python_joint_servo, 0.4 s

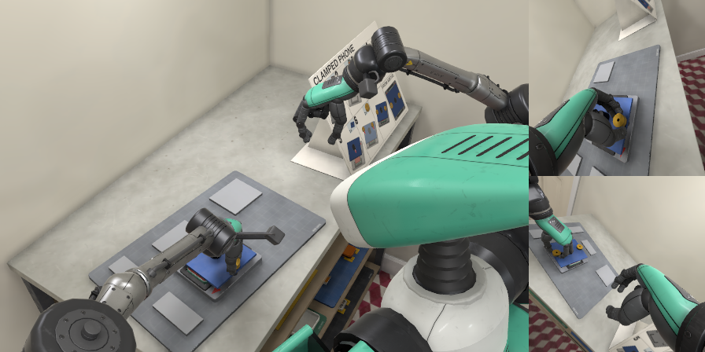R joints 124 64 -73 117 -81 82 -154, 467 -160 251, 1 0 -100, 84 54 1, 34, tips 15 22 124, 24 71 125, 6 72 125, -10 41 66, -21 39 60. L joints 156 47 -139 130 89 -33 38, 456 82 61, -1 0 -100, -74 67 1, 24, tips 15 -28 124, 24 -67 125, 7 -67 125, -10 -41 66, -21 -39 60. Torso joints 153. Base. Camera -58 425 795, 59 -49 -64, -65 -76 -1
right.servo_j([2.166, 1.109, -1.270, 2.047, -1.416, 1.438, -2.693])
right.gripper.move(0.034)
right.move_thumb(0.015, 0.022, 0.124)
right.move_index(0.024, 0.071, 0.125)
right.move_middle(0.006, 0.072, 0.125)
right.move_ring(-0.010, 0.041, 0.066)
right.move_little(-0.021, 0.039, 0.060)
left.servo_j([2.718, 0.825, -2.426, 2.274, 1.552, -0.574, 0.657])
left.gripper.move(0.024)
left.move_thumb(0.015, -0.028, 0.124)
left.move_index(0.024, -0.067, 0.125)
left.move_middle(0.007, -0.067, 0.125)
left.move_ring(-0.010, -0.041, 0.066)
left.move_little(-0.021, -0.039, 0.060)
torso.move(0.153)
base.move(0.000, 0.000, 0.000)

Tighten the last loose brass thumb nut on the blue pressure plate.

right.servo_j([2.169, 1.106, -1.268, 2.044, -1.415, 1.441, -2.692])
left.servo_j([2.585, 0.912, -2.280, 2.264, 1.534, -0.672, 0.580])
left.gripper.move(0.007)
left.move_thumb(0.016, -0.037, 0.122)
left.move_index(0.023, -0.063, 0.124)
left.move_middle(0.006, -0.063, 0.124)
left.move_ring(-0.010, -0.041, 0.063)
left.move_little(-0.021, -0.039, 0.057)
torso.move(0.152)
